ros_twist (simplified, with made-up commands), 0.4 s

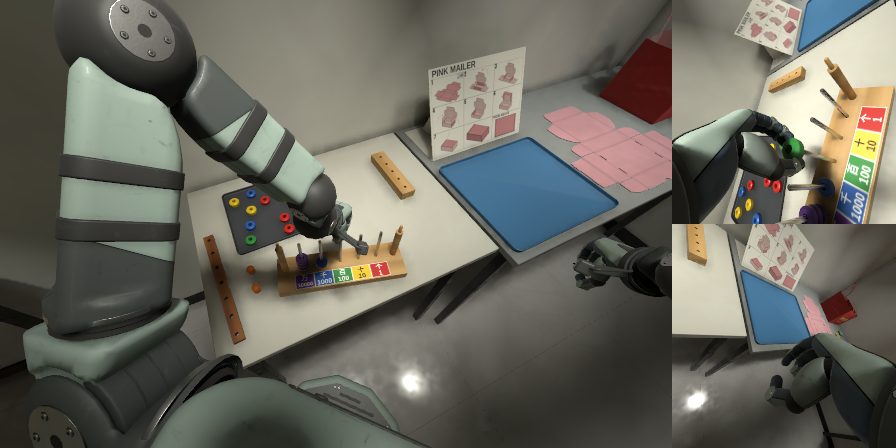R 478 -309 237, 0 0 -100, 99 -14 0, 9, tips 15 24 91, 15 55 91, 5 37 62, -9 34 55. L 453 140 166, 0 1 -100, -100 -1 0, 26, tips 12 -20 105, 20 -58 106, 6 -58 106, -8 -36 48. Base. Head 21 54. Camera 122 25 692, 54 20 -81, 35 -94 0

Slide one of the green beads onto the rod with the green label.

right_twist: {linear: {x: 0.000, y: -0.001, z: 0.000}, angular: {x: 0.00, y: 0.00, z: 0.00}}
right_gripper: {position: 0.009}
right_thumb: {thumb_x: 0.000, thumb_y: 0.000, thumb_z: 0.000}
right_index: {index_x: 0.000, index_y: 0.000, index_z: 0.000}
right_middle: {middle_x: 0.000, middle_y: 0.000, middle_z: 0.000}
right_ring: {ring_x: 0.000, ring_y: 0.000, ring_z: 0.000}
left_twist: {linear: {x: -0.001, y: -0.002, z: -0.051}, angular: {x: 0.00, y: 0.00, z: 0.00}}
left_gripper: {position: 0.011}
left_thumb: {thumb_x: 0.000, thumb_y: 0.000, thumb_z: 0.000}
left_index: {index_x: 0.000, index_y: 0.000, index_z: 0.000}
left_middle: {middle_x: 0.000, middle_y: 0.000, middle_z: 0.000}
left_ring: {ring_x: 0.000, ring_y: 0.000, ring_z: 0.000}
cmd_vel: {linear: {x: 0.000, y: 0.000}, angular: {z: 0.000}}
head: {pan: 0.00, tilt: 0.00}
